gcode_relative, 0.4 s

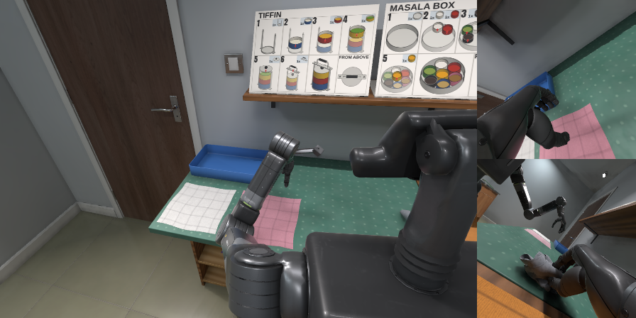R 500 -337 817, 6 64 -76, 8 76 65, 5, tips 17 36 124, 24 56 127, 4 55 126, -13 49 123, -28 49 109. L 549 158 932, 0 0 -100, -100 0 0, 60, tips 15 -9 124, 21 -84 126, 4 -84 125, -12 -85 122, -28 -87 109. Base. Camera -196 194 1509, 82 15 -55, 14 -99 -7

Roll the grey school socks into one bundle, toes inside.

T1 G91 G1 X-0.1 Y-1.8 Z5.6 A-1.1 B0.1 C0.0 S96.0
T1 M100 (thumb) -2.0 -76.4 7.5
T1 M100 (index) 0.6 65.4 4.6
T1 M100 (middle) -0.9 55.1 5.1
T1 M100 (ring) -1.0 56.7 -0.8
T1 M100 (little) -1.2 48.5 -4.0
T2 G91 G1 X0.0 Y0.0 Z0.0 A0.0 B0.0 C0.0 S60.2
